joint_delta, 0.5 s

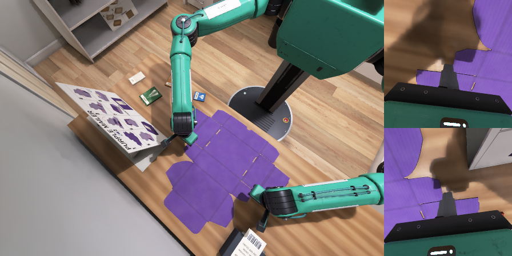R joints 85 30 -95 72 -93 81 -137, 713 -199 859, 0 -1 -100, 0 -100 1, 0. L joints 81 29 -89 71 84 -85 42, 714 195 858, -1 0 -100, 0 -100 0, 0. Torso joints 603. Base. Camera 864 -19 1628, -26 -23 -94, -65 76 -1

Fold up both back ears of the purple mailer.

R487495497491493487497501 L487497499491492512495500 B500500500
